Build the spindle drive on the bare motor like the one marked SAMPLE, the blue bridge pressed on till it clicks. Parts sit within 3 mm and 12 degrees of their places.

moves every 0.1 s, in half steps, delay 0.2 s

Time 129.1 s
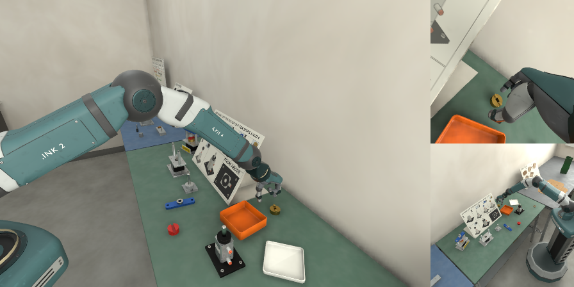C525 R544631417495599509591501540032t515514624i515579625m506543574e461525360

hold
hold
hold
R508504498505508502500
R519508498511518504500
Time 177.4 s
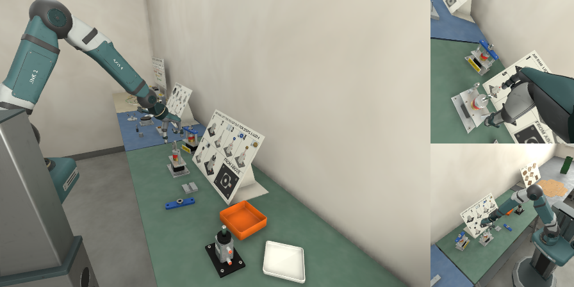C525 R449602491502600499567500574052t515501625i515591626m506544575e390485424

R512554393521554512500t500504500i500496500m500499500
R511554391522554510500t500501500i500502500m500500501
R511552391523554507500t500501500i500498500
R510554389522554505500i500502500
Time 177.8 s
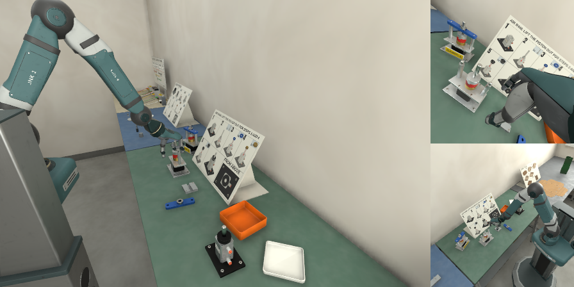C525 R451613470493599516591499541046t515504625i515587626m506543574e395485420

R510554389523552502500t500501500i500497500
R509554390522552501500t500505500i501493500m500500498
R506550400522546499500t500509500i501490500m500500497
R506542413519540498500t500499500i500504500m500500501
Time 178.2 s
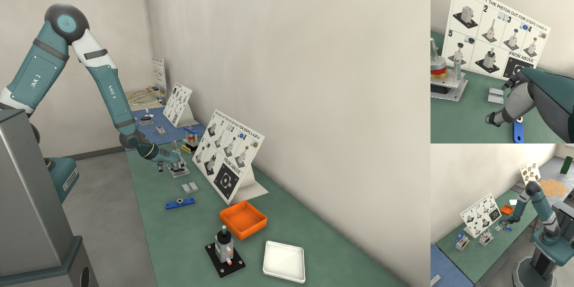C525 R452624449499594535600500504045t515505625i515587626m506544574e405490417

R505532436514530496500
R504522456507518497500t500494499
R502510477504508498500
hold
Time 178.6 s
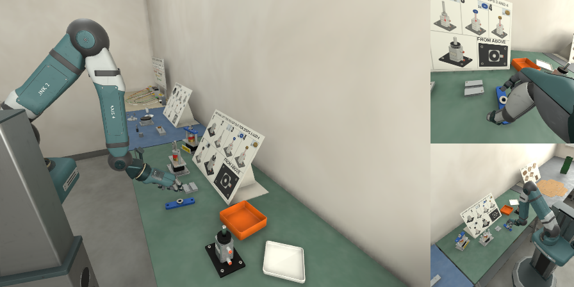C525 R453632432512588546597500475042t515508625i515586626m506544574e418499412

R501500497500500500500
hold
hold
R510506498504506498500
R520512495510512498500
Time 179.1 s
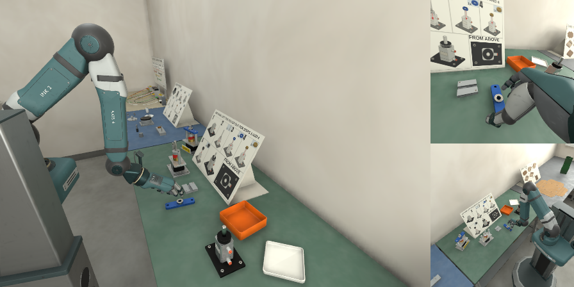C525 R454634430514587547596500472046t515505624i515588626m506544574e420501411

R528520494514516496500
R532526492515516493500t500502500
R523532494511512495500t500501500i500499500
R512534497505506497500
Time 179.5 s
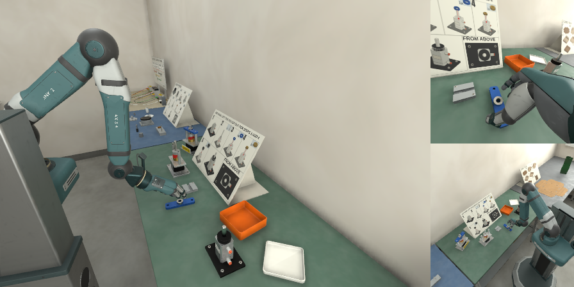C525 R457636429519584551594500465046t515505624i515588626m506544574e424505411

R504532498
R499526498
R499516498
hold
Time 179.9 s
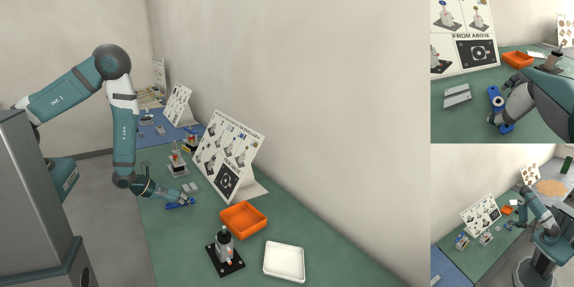C525 R461642429523581554592500460045t515506624i515587626m506544574e430514411

hold
Rt500506500i500496499
hold
Ri500495500
Rt499505500i500494500
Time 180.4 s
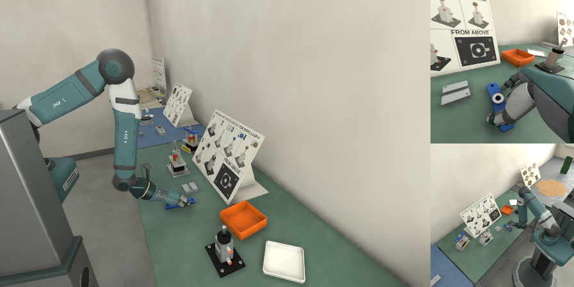C525 R461644428523581554592500460045t516506624i515587626m506544574e431516412

Rt499504500i500494500
Rt499504500i500495500
Rt499499500i500495500
Ri500495500
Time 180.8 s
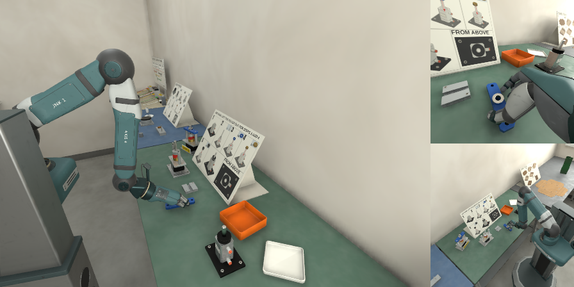C525 R461644428523581554592500460035t516511624i515579625m506544574e431516412

Rt499500500i500500501
Rt499506500i500497500m500500499
Rt500511499i501493499m500500497
Rt500513499i501489498
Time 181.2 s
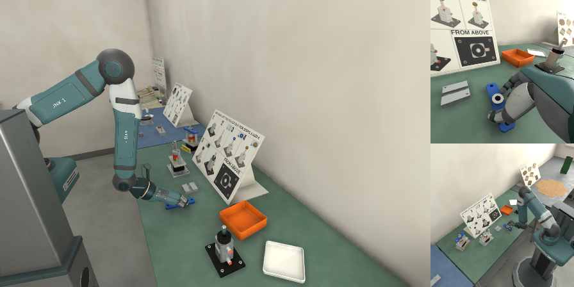C525 R461644428524581554592500460034t516511624i515575625m506544574e431516412

Rt500509499m500500497
Rt499510499i501489498m500500497
Rt499510499m500500497
Rt499508499i500493499m500500497
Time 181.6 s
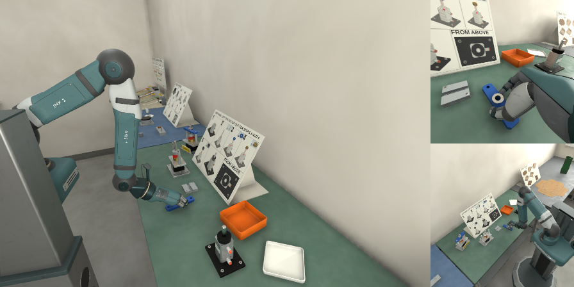C525 R461644428524581554592500460022t517520624i516569625m506544571e431516412

Rt499508499i500493499m500500497
R496498500t500509498m500500497
R487494501t500507499i501494499m500500497
R478494504500498500500t500503500i500497500
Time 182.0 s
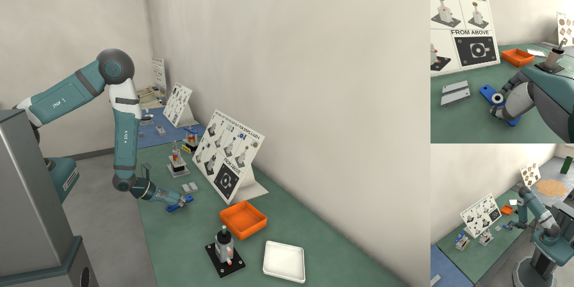C525 R461644428524581554592500460019t516522624i516567625m506544567e431516412

R469498505498496501500m500501499
R473500504490490502500t499502500i500495499
R486500504481482507500t499503500m500500501
R499498507469472510500i501494499
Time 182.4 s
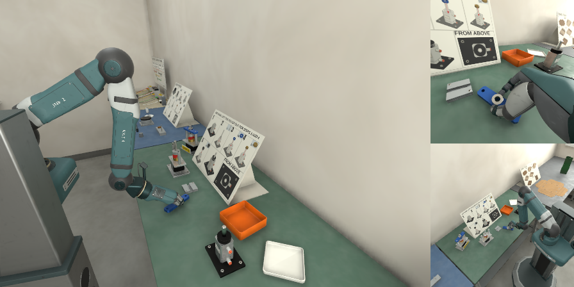C525 R457643429523581554592500461016t516524624i515567625m506544565e431516412

R503498507460462510500
R504498509457456507500t499505499i501494499
R502498510458452504500t499507498i501493498m500501499
R502500510461450501500t498508498i501492498
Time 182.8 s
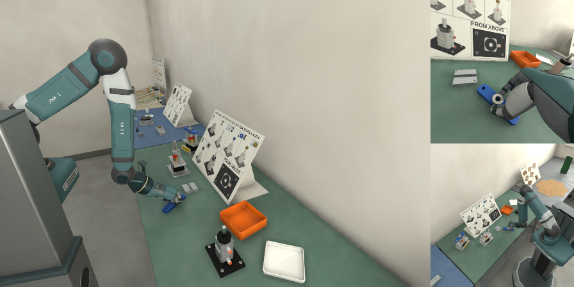C525 R455643429511590543597499476016t517524624i515566625m506544565e426509413

R500502509464452499500t497505499i501494499
R499502507471460498500t496505499m500500501
R498504505481472498500m500499502
R500504504490482498500t498502499i501496499m500500501
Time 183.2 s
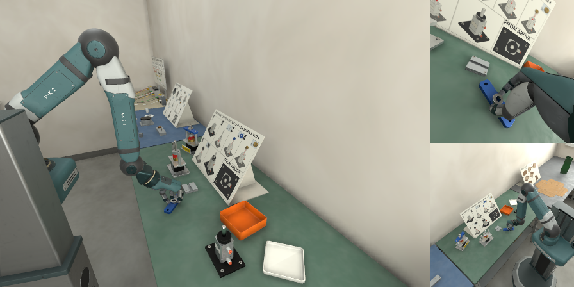C525 R455643429499599513599499514016t518524624i515565625m506545564e422504413

R500506504495492498500t499500500i500499500m500500499
Rt499498500i500502500
Rt498496500i500504500
Rt497493500i500508500m500500502
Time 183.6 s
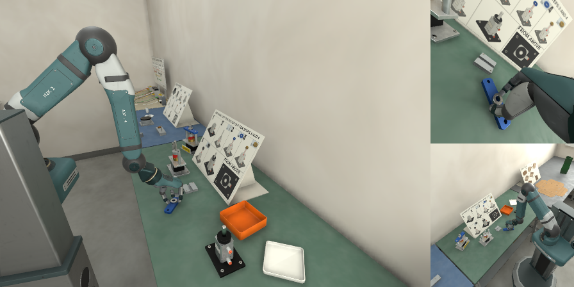C525 R455643429500600503596500528017t520524624i515566625m506544565e421503414

Rt496493500i501508500m500499506
Rt496495500m500500506
Rt498500500i500502500m500500506
R499500498504506500500m500500505
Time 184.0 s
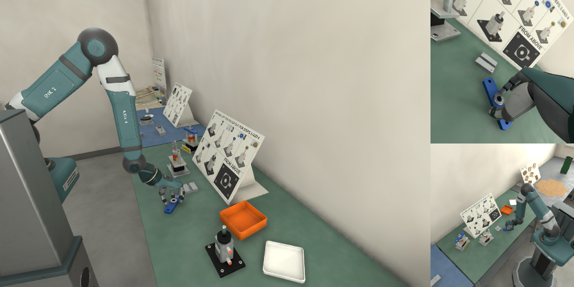C525 R455644430499600503596500528025t518519624i515572625m506544565e421504414

R499500498511516504500
R500498496520528504500
R499498494529540504500
R499500494530542504500
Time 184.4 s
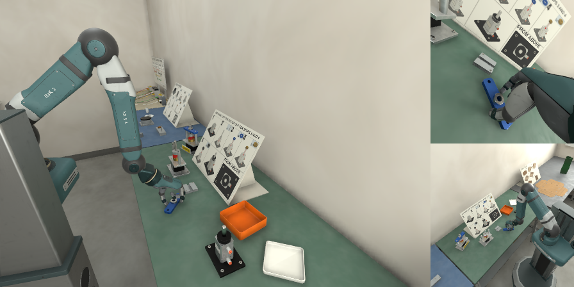C525 R455644430499600506597500523028t516517624i515576625m506543574e422504414

R499500494525532502500
R500500496515518500500
R499500498506508499500
hold
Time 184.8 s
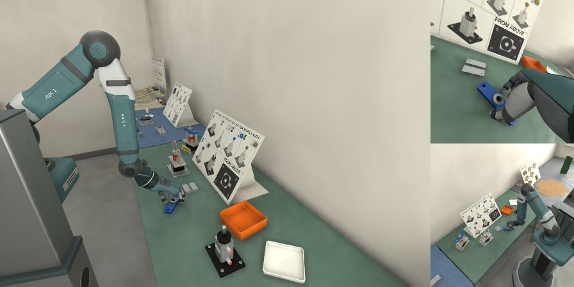C525 R455643430501597526600500497027t516517624i515576625m506543574e423505413

hold
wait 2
R499500498506508499500
R499502498514516498500
R497504499522524496500
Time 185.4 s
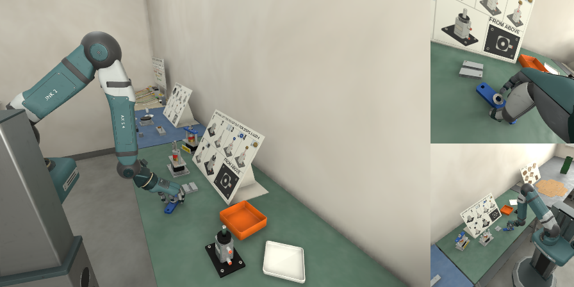C525 R455643429502596528600500493027t516517624i515576625m506543574e424506413

R497506497527528496500
R497506497524524495500
R498504496518516496500t500505500i500495500
R499502498509508496500
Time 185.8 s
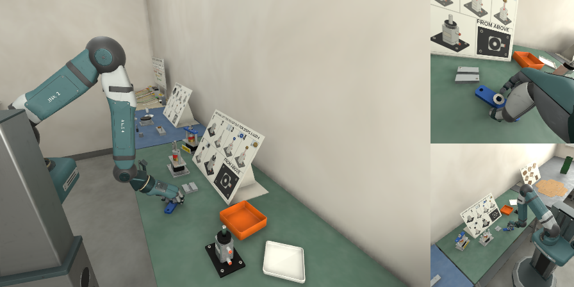C525 R455644430508592539598500481027t516517624i515576625m506543574e426509413

Ri500495500
Rt499503500i500495500
R500500500500500500500t499503500i500495500
Rt499503500i500495500
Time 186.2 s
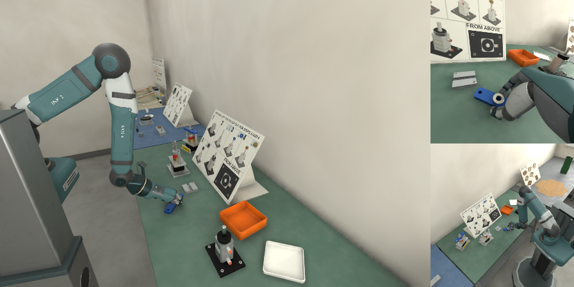C525 R455644429515587547596500471022t516521624i515571625m506543574e429513413

Rt500504500i500495500
Rt500504500i500499500
Rt500504500i500501500
Rt499503500i500496499
Rt500506499i501490498m500500498
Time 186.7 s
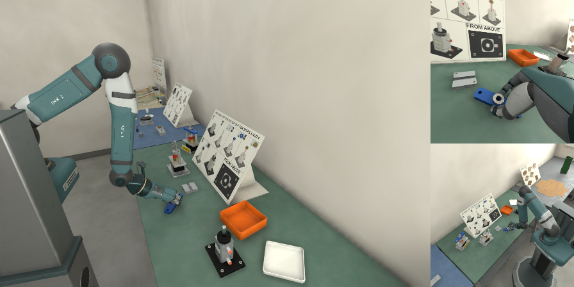C525 R454644429515587547596500471016t516524625i515568626m506544574e429513413

Rt500511497i502486496m500500497
Rm500500497
Rt500513497i501488497m500500497
Rt500509498i501492498m500500497
Rt500506499i500495499m500500497
Rm500500497
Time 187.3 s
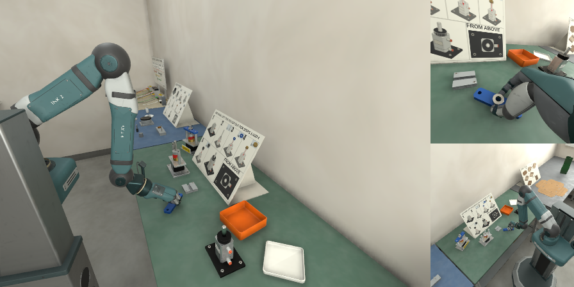C525 R455644430515587547596500471015t516524624i516564625m506544571e429513413

R500500500498500501500m500500497
R503498501492494502500
R503496503484486503500
R503494505476474505500
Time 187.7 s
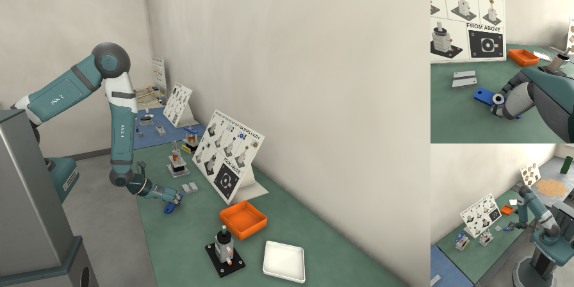C525 R455644430514587547596500471015t516524624i515565625m507544567e428512413

R503496505469468505500t500507499i501494499
R503498505473470504500t500508498i501492498m500501499
R502502504481478502500t500510498i501491498m500501498
R501502502489488501500t500508498i501492498
